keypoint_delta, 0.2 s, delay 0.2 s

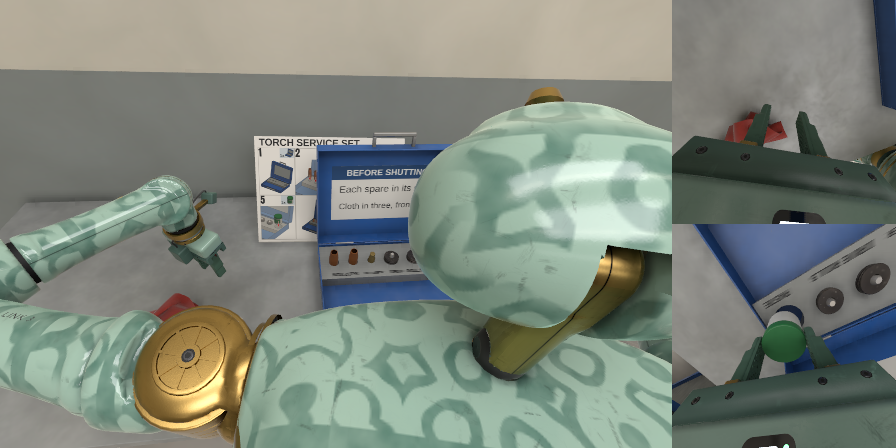R 330 582 576, 2 100 0, -99 2 17, 54. L -244 556 438, 13 99 11, 87 -6 -49, 36. Base. Camera 688, 4 69 73, 100 -5 0

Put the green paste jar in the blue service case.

R493506503494500505503499500 L409518473486505492482502484 B500500500
